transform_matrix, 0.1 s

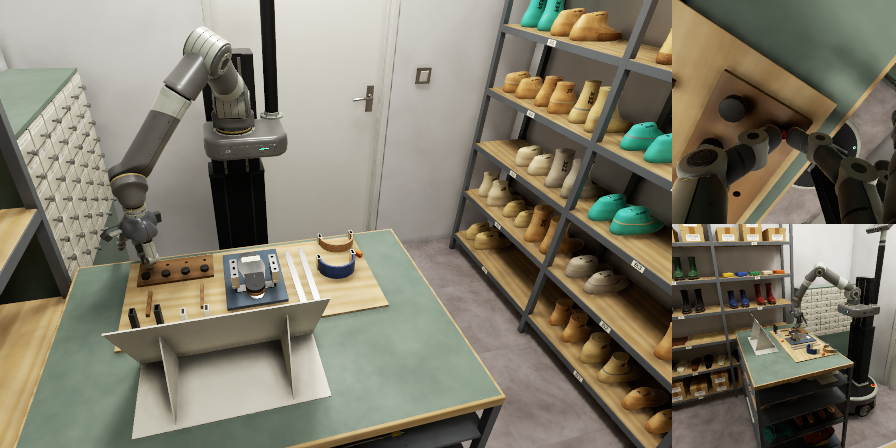R 471 -312 43, -6 -3 -100, -87 -49 6, 3, tips 0 -15 175, 30 109 170, 0 12 177, -30 108 170. Base. Camera 1594 -71 858, -80 25 -55, 27 96 4
matrix: 0.491 -0.869 -0.056 0.471 -0.871 -0.490 -0.030 -0.312 -0.002 0.064 -0.998 0.043; gripper: 0.003; thumb: 0.000 -0.015 0.175; index: 0.030 0.109 0.170; middle: 0.000 0.012 0.177; ring: -0.030 0.108 0.170
base: 0.000 0.000 0.000

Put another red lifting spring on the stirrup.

matrix: 0.491 -0.869 -0.057 0.471 -0.871 -0.490 -0.030 -0.311 -0.002 0.065 -0.998 0.053; gripper: 0.000; thumb: 0.000 -0.007 0.173; index: 0.030 0.102 0.173; middle: 0.000 -0.001 0.172; ring: -0.030 0.103 0.173
